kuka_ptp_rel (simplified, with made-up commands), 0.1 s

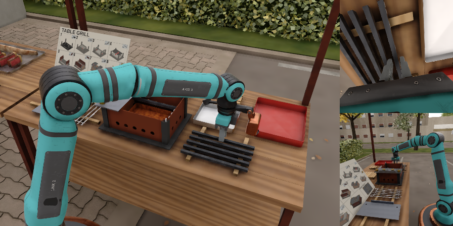R joints 25 13 94 0 72 49, 711 -307 40, 0 0 -100, 96 27 0, 20. Base. Camera -106 -711 796, 62 52 -59, 64 -77 0

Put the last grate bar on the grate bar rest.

PTP_REL {A1 -1.04, A2 -0.86, A3 -0.39, A4 0.03, A5 1.33, A6 1.05}
GRIP(17.5)
